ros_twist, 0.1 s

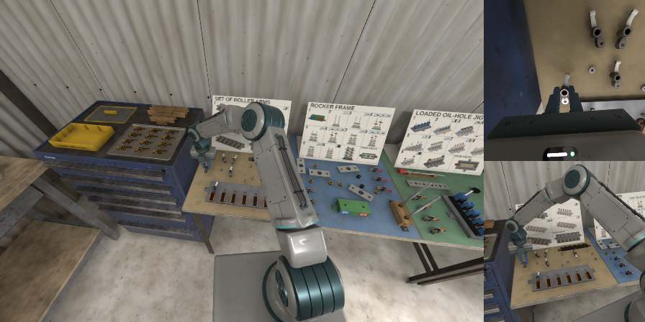R 608 280 56, 0 0 -100, -17 -98 0, 16. Base. Head -4 48. Camera 3 145 756, 67 -5 -74, -7 -100 0

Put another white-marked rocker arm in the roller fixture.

twist: {linear: {x: -0.227, y: -0.158, z: 0.019}, angular: {x: 0.01, y: -0.03, z: 0.22}}
gripper: {position: 0.012}
cmd_vel: {linear: {x: 0.000, y: 0.000}, angular: {z: 0.00}}
head: {pan: 0.00, tilt: 0.00}
